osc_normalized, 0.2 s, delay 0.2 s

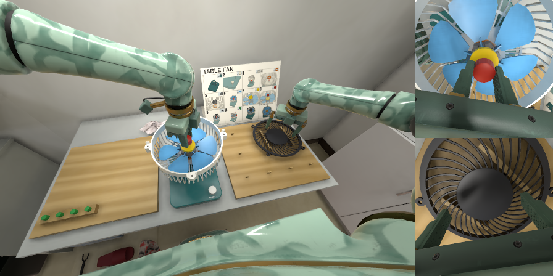R 479 -447 873, 0 0 -100, -62 -79 0, 110. L 414 -12 1012, 0 0 -100, 90 -44 0, 30. Base. Camera 139 -17 1366, 59 -13 -79, -22 -98 0

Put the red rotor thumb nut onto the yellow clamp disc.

[0.000, 0.000, 0.000, 0.000, 0.000, 0.000, -1.00, -0.002, 0.005, -0.035, 0.000, 0.000, 0.000, 1.00, 0.000, 0.000, 0.000]
